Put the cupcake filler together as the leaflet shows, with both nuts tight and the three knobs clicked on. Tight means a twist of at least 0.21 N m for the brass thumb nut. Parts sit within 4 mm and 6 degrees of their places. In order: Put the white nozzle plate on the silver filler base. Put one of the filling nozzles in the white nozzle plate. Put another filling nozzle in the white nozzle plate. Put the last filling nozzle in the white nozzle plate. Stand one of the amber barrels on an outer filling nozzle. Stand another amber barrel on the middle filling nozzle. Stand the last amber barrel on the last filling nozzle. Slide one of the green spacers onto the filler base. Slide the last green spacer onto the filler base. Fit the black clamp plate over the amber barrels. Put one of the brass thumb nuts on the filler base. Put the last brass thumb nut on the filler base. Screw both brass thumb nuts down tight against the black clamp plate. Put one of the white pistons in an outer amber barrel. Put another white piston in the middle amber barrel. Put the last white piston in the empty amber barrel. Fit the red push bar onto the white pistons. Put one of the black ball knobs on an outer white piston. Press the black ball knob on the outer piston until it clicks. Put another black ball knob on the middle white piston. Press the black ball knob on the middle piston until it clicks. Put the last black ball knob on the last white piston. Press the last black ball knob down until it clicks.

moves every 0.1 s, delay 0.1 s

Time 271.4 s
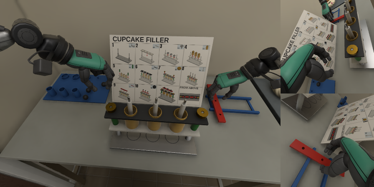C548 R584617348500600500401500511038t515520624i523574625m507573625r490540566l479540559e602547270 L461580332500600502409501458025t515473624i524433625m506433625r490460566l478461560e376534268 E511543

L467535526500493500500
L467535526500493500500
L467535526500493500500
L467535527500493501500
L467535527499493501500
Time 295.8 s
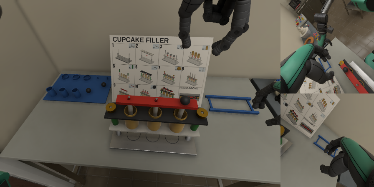C548 R582578301500600500507500600038t515520624i524573625m507573625r490540566l479539560e624538204 L524527309500600500404500528037t515479624i524427625m506427625r490460566l479461560e427514308 E511543

L472491526500488500500
L467509530500485500500e469505491
L465521532500486500500
L464525533500487500500
L464526533500487501500
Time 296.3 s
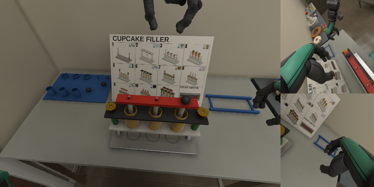C549 R582577301500600500507500600038t515520624i524573625m507573625r490540566l479539560e624538203 L508528324501600500400501508037t515479624i524427625m506427625r490460566l479461560e415514304 E511543

L464527533500487501500
L464527533500487500500e475512487
L463527534501488500500
L463527534501488500500
L464528533500487500500
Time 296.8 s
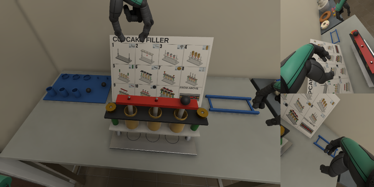C548 R582578301500600500507500600038t515520624i524573625m507573625r490540566l479539560e624538204 L489542342500600500401500485037t515479624i524427625m506427625r490460566l479461560e401522298 E511543

L464527534500487500500
L464527534500488501500
L464527533501488501500
L464527533501487500500e491505492
L463527533501487500500
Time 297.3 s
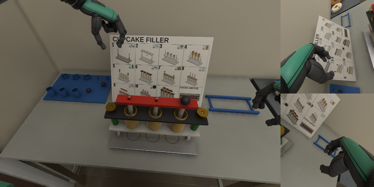C548 R582578301500600500507500600038t515520624i524573625m507573625r490540566l479539560e624538204 L470557360500600500407500462037t515479624i524427625m506427625r490460566l479461560e394529293 E511543

L464526533500487500500
L466529532500486501500
L469533530501487501500
L473538525501489500500
L479544519501493500500
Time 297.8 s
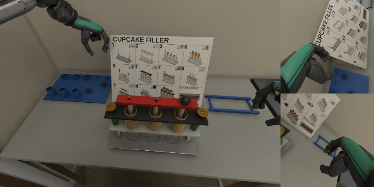C548 R582578301500600500507500600038t515520624i524573625m507573625r490540566l479539560e624538204 L452573377500600500419500441037t515479624i524427625m506427625r490460566l479461560e392533292 E511543

L486550513
L492554507e504514503
L497555503e504514502
L500554500e505516502
L501552499e506518502
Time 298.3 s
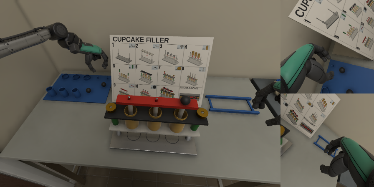C548 R582578301500600500507500600038t515520624i524573625m507573625r490540566l479539560e624538204 L446601382500600500422500438037t515479624i524427625m506427625r490460566l479461560e394541293 E511543

L500542499e506515502
L500529499
L500514500
L500506500
hold
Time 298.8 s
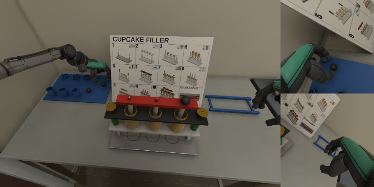C548 R582578301500600500507500600038t515520624i524573625m507573625r490540566l479539560e624538204 L446617382500600500422500438037t515479624i524427625m506427625r490460566l479461560e397548294 E511543

hold
L500499499
hold
hold
L499506500t500499500i499501500m500501500
L498513499t501494500i499503500m500503500r500500498l500500498
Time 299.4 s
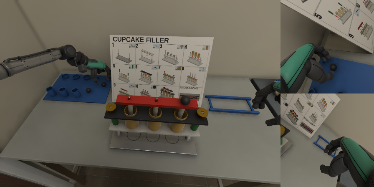C548 R582578301500600500507500600038t515520624i524573625m507573625r490540566l479539560e624538204 L446618382500600500422500438037t515479624i524427625m506427625r490460566l479461560e397548294 E511543

L499516499t500499500i500501500m500501500r499500500l501500500
L500514500t500494499i500503499m500503499r500500499l500500499
L500508500t500503500i500499500m500499500r500500501l500500501
Lt500503501
Lt500504501
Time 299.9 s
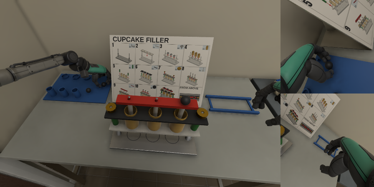C548 R582578301500600500507500600038t515520624i524573625m507573625r490540566l479539560e624538204 L446624381500600500422500438031t515475624i523430625m506429625r490460566l479461559e398551294 E511543

L500500500
Lt500497500i500502500m500502500
Lt500495500i500507500m500508500
Li500510500m500510500
Lt500494500i500504500m500505500
Lt500494500i500504500m500504500
hold
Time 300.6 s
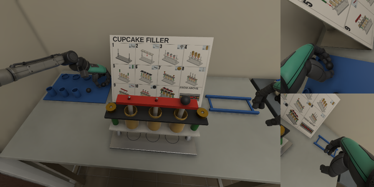C548 R582578301500600500507500600038t515520624i524573625m507573625r490540566l479539560e624538204 L446624382500600500422500438024t515475625i523437625m506437625r490460566l479461560e398551294 E511543

Li501500500m499500500
Lt500491498i500502499m500502499r500500499l500500499
Lt501484495i499505498m500506497r500500497l501500497
Lt502480493i498509497m500508496
L500499500t502482494m499508496r500500497l501499497
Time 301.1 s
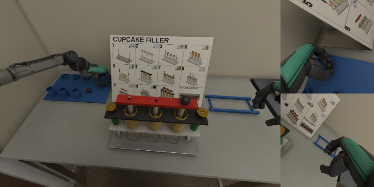C548 R582578301500600500507500600038t515520624i524573625m507573625r490540566l479539560e624538204 L446624382500600500422500438019t515472625i524437625m506438625r490460565l479461559e398551294 E511543

L500493500i499510497m499509497r500500497l501499497
L500484500t502483495r500500497
L500469500r500500497l500500498
L499456500r500500497l500500498
L500447501e491478497
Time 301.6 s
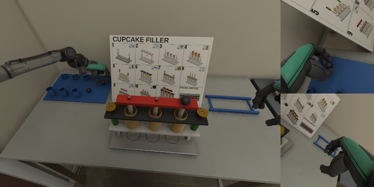C548 R582578301500600500507500600038t515520624i524573625m507573625r490540566l479539560e624538203 L446617381500600500422500438017t515470624i524438625m506439625r490460560l479460554e396548293 E511543

L500445500r500499498l500499498e493478498
L500444500e495480499
L502443499
L505445494r499499499l500499499
L511448488
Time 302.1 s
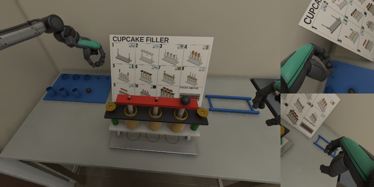C548 R582578301500600500507500600038t515520624i524573625m507573625r490540566l479539560e624538204 L446588381500600500422500438017t515470624i525438625m506439625r490459557l479459552e392538292 E511543

L516460481499505500500
L521471476499511500500r500498499
L527481469499515500500
L532487463500517500500e498495498
L535491459500518500500e498496498
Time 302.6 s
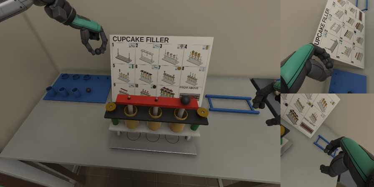C548 R582578301500600500507500600038t515520624i524573625m507573625r490540566l479539560e624538204 L455569370500600500414500448017t515470624i525438625m506439625r490457556l478458551e390533290 E511543

L536493457499517499500e499497499
L537495456499516499500
L537494457499517499500
L537495457499517500500
L537495457499517500500
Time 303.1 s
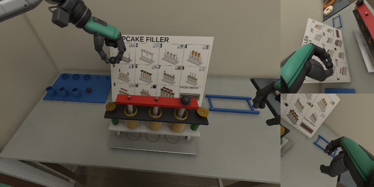C549 R582578301500600500507500600038t515520624i524573625m507573625r490540566l479539560e624538204 L474565348500600500403500477017t515470624i525438625m506439625r490457556l478458551e390531290 E511543

L537494457499516500500
L537494456499516499500e513497512
L536494457500516499500e515495513
L535494458500517500500e518495515
L534495460499516500500e523496517
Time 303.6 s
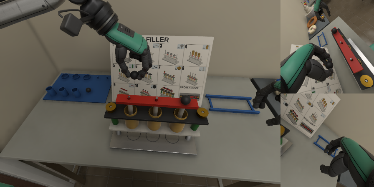C549 R582578301500600500507500600038t515520624i524573625m507573625r490540566l479539560e624538204 L494562325500600500400500507017t515470624i525438625m506439625r490457556l478458551e396530296 E511543

L531496464499514499500
L521501475500509499500
L510506487500505500500
L503505496
L500502499
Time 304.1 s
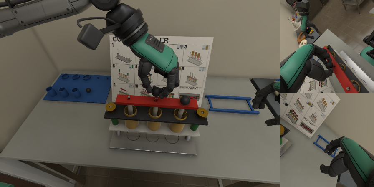C548 R582578301500600500507500600038t515520624i524573625m507573625r490540566l479539560e624538204 L507562310500600500404499528017t515470624i525438625m506439625r490457556l478458551e405530302 E511543

hold
hold
L500503500
L500506500
L500506500
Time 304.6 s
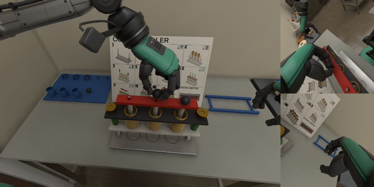C548 R582578301500600500507500600038t515520624i524573625m507573625r490540566l479539560e624538204 L507563310500600500404500528017t515470624i525438625m506439625r490457556l478458551e405530302 E511543

L500505500
L500506500
L500507500t503483495i497510496
hold
hold
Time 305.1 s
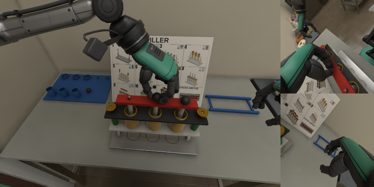C548 R582578301500600500507500600038t515520624i524573625m507573625r490540566l479539560e624538204 L507567310500600500404500528017t515470624i524438625m505439625r490457556l478458551e405532302 E511543

L500500500
hold
Lt501487497i499508498m500506498
Lt500496499i500503499m500502499
Lt500501500i500499500m500499500
